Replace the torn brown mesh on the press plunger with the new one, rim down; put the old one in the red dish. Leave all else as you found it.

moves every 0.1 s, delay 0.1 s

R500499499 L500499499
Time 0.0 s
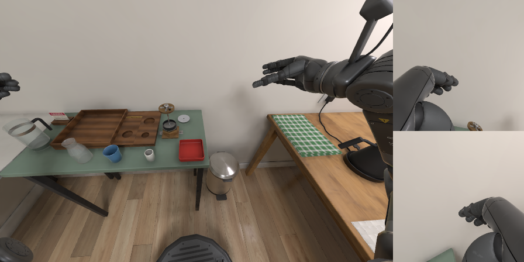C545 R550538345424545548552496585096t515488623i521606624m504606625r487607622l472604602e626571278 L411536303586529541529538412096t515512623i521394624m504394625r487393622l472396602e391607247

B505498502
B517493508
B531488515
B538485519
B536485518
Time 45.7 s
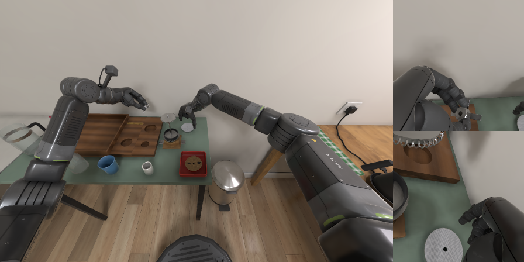C545 R493618380500600500421500562055t515499625i515594626m506544574r490540566l479539560e572568315 L444585373560579515523500403013t515467624i524439625m506438626r489457556l478458551e404590278

R501511498t500499500i500501500m500499500r500501500l499500500 Lt500493498
R500506499t500504500i500496500m500499499r500500499l500500499
R500504499t500499500i500502500m500500502r500500501l500500501
Rm500500501
Rr500500501
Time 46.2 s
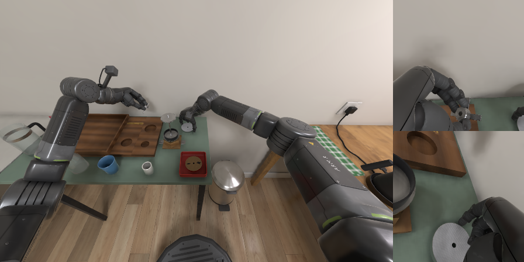C545 R493622380500600500421500562054t515500625i515594626m506543574r490540566l478539559e572570315 L444585373560579515523500403013t515467624i524439625m506438626r489457556l478458551e404590278

Rt500501500i500499500
Rt500507500i500493500
Rt500510500i500490500
Rt500510499i500491499
Rt500500499i500500499
Rt500502500i500498500m500500497r500500497l501500498
hold
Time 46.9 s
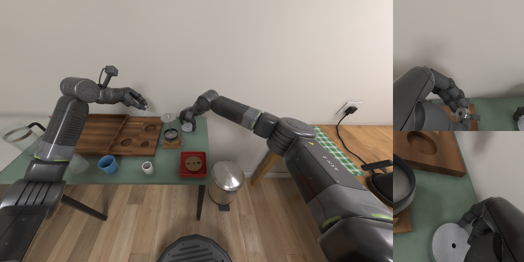C545 R493622380500600500421500562044t515507624i515588625m506543574r490540566l478539559e572570315 L444585373560579515523500403013t515467624i524439625m506438626r489457556l478458551e404590278

Rt500507500i500492500m500500497r500500497l501500497
Rm500500497r500500497
Rm500500497l500500498 Lt499493498
Rm500500497r500500497l500501498
Rm500500497r500501498
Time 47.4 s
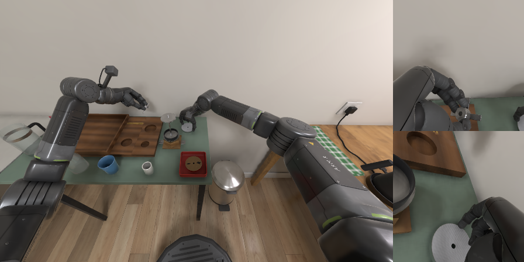C545 R493621380500600500421500562041t515508624i515585625m506543569r490540561l479539556e572570315 L444585373560579515523500403013t514467624i524439625m506438626r489457556l478458551e404590278

Ri501495500m500501498l500501498
R501498499i501496500
R501495499t501504500
R500491499
R500484499t500505500i500495500m500500501l500500501
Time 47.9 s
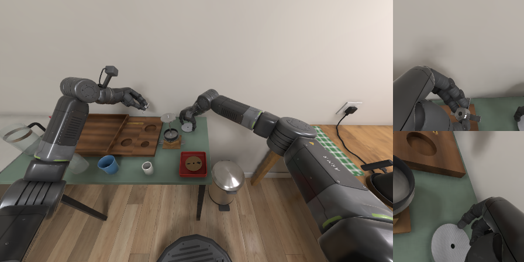C545 R493620380500600500421500562037t515511624i516583625m506544567r490541560l478540553e572570315 L444585373560579515523500403013t514467624i524439625m506438626r489457556l478458551e404590278

R500474498t499500500i499500500m500499508r500499506l500499506e500486503
R500463498500498500500e501480503
R499452497500497500500t500498500e499476503
R499463497500497500500r500500502
hold
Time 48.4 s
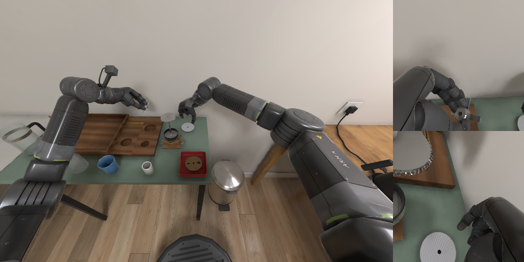C545 R492604380500600500420500560036t515512624i515582625m506543574r490540565l478539559e572560316 L445585373560579515523500403013t514467624i524439625m506438626r489457556l478458551e404590278

hold
hold
hold
R501502499t500497500i500503500
R501506499t500491500i500509500
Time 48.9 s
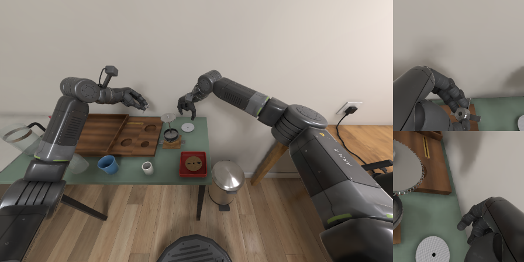C545 R492603379500600500419500559036t515512624i515582625m506543574r490540566l478539559e572561316 L445585373560579514523500403013t514467624i524439625m506438626r489457556l478458551e404590278

R502514500t500486500i500514500
R502520501t500487500i500512500
R502519500t500492500 Lt501493498
R501513500
R501506499
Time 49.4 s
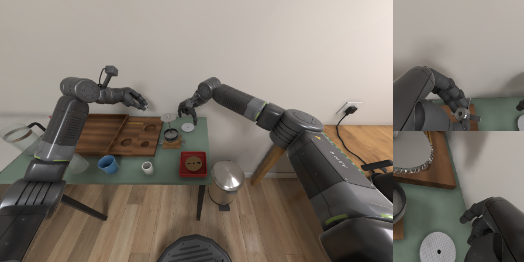C545 R493610380500600500419500559059t515496624i515597625m506543574r490540566l478539559e572565316 L444585373560579514523500403013t514467624i524439625m506438626r489457556l478458551e404590278

hold
hold
R501503499t500503500i500497500
R501509499500501500500t500503501i500496501m500500499
R501516499500503500500t501506501i501493501m500500497r500500497l501500498
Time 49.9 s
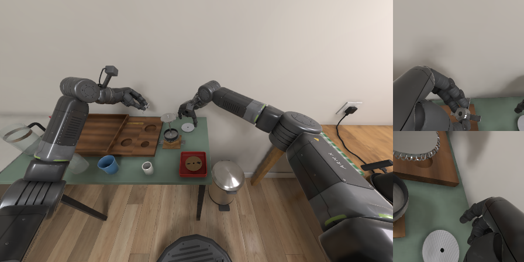C545 R493614380500600500420500559056t515498625i515595625m506543574r490540566l478539559e572566316 L444585373560579515523500403014t514467624i524439625m506438626r489457556l478458551e404590278

R501519498500503500500t501500500i500499500m500501500r499500500l501500500
R500517498500502500500t500504500i500496500m500500499r500500499l501500499
R501511499t500503500i500497500m500500498r500501498l500500498
R500506499t500498500i500501500m500500501r500500501l500500501
R501503499t500498499i500504499
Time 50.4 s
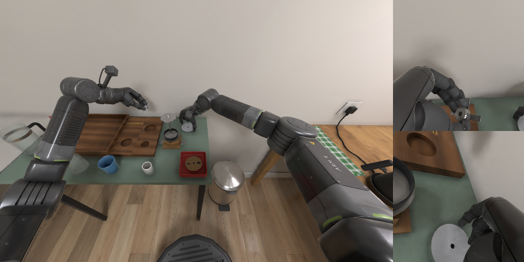C545 R493621380500600500421500562050t515502625i515589626m506544572r490541564l479540557e572570315 L444585373560579515523500403014t514467624i524439625m506438626r489457556l478458551e404590278

Rr500500502l500500502
R501500499i500502500
Rt500502500i500497500
Rt500507500i500490500
R500498499t500508500i500493500
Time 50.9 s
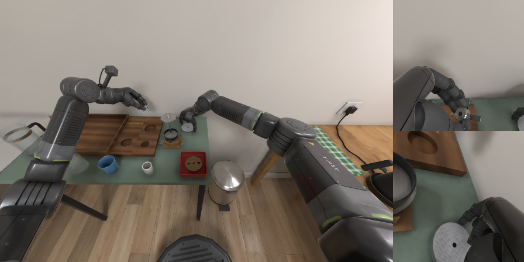C545 R493622380500600500421500562050t515502624i515589625m506544574r490540566l479539559e572571315 L444585373560579515523500403014t514467624i524439625m506438626r489457556l478458551e404590278

Rt500507500m500500499r500500499l500500499
Rt500508500i501495500m500500497r500500497l500500497
Ri501493500
Rm500500497r500500497
Rt500506500i500493500m500500497r500500497l501501498
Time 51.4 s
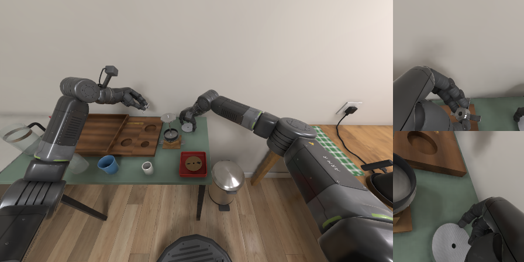C545 R493622380500600500421500562043t515507624i515586625m506544571r490540563l478539557e572570315 L444585373560579515523500403014t514467624i524439625m506438626r489457556l478458551e404590278

Rm500500497l501501498
Rt501507500m500500497r500501498l501501498
Rm500500497r500501498l500500498
hold
R501499499t501506500i500495500 Lt502493498
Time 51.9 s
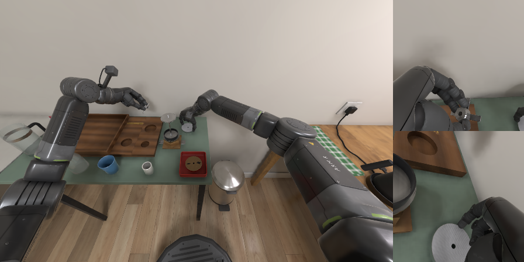C545 R493621380500600500421500562041t515508624i515585625m506544566r490541559l479540554e572570315 L444585373560579515523500403014t514467624i524439625m506438626r489457556l478458551e404590278

R501498499
R501495499t501505500i500496500m500500501
R501490499i500495500l500500501
R500483499t500504500i500495500r500500501e501490501
R500475499t499500500i500500501m500500507r500499506l500499506e501486502
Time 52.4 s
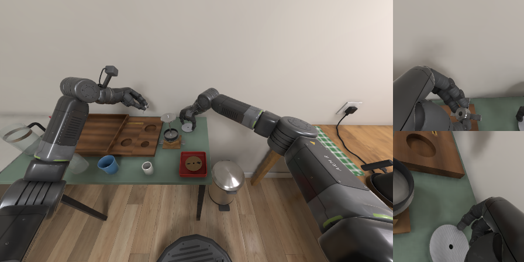C545 R493618380500600500421500562034t516513624i515580625m506544567r490541559l478540554e572568315 L444585373560579514523500403014t515467624i524439625m506438626r489457556l478458551e404590278

R500464498500498500500t499499500i500501500e501482502
R499461497500497501500
R499473497m500500502r500500502
R500491498
hold
